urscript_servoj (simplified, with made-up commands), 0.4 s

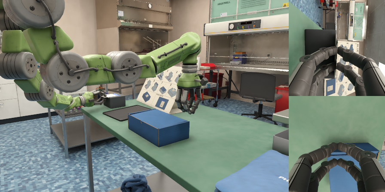R joints -4 19 59 31 126 140 -50, 609 -161 140, 0 0 -100, -100 1 0, 0, tips 19 -6 146, 18 7 146, -18 7 146, -18 -6 146. L joints 54 -17 53 36 124 -48 75, 536 554 77, 96 27 -1, 1 0 100, 0, tips 18 6 146, 18 -6 146, -18 -6 146, -18 5 146. Torso joints 751. Base. Camera 6 -784 383, 52 82 -21, 84 -54 -1
right: servoj([-0.0691, 0.3337, 1.0276, 0.5392, 2.1978, 2.4426, -0.8677])
right: rq_move(255)
right: set_thumb([0.019, -0.006, 0.146])
right: set_index([0.018, 0.007, 0.146])
right: set_middle([-0.018, 0.007, 0.146])
right: set_ring([-0.018, -0.006, 0.146])
left: servoj([0.9361, -0.2952, 0.9177, 0.6292, 2.1668, -0.8370, 1.3029])
left: rq_move(255)
left: set_thumb([0.018, 0.006, 0.146])
left: set_index([0.018, -0.006, 0.146])
left: set_middle([-0.018, -0.006, 0.146])
left: set_ring([-0.018, 0.005, 0.146])
set_torso([0.751])
set_base([0.000, 0.000, 0.0000])

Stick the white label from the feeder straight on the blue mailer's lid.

right: servoj([-0.0693, 0.3376, 1.0232, 0.5381, 2.1991, 2.4407, -0.8662])
right: set_thumb([0.019, -0.004, 0.145])
right: set_index([0.018, 0.003, 0.145])
right: set_middle([-0.018, 0.004, 0.144])
right: set_ring([-0.018, -0.002, 0.145])
left: servoj([0.9475, -0.4540, 1.1038, 0.7117, 2.0295, -0.8076, 1.4603])
left: set_thumb([0.018, -0.005, 0.141])
left: set_index([0.018, 0.009, 0.138])
left: set_middle([-0.018, 0.008, 0.138])
left: set_ring([-0.018, -0.010, 0.139])
set_base([0.000, 0.000, 0.0006])
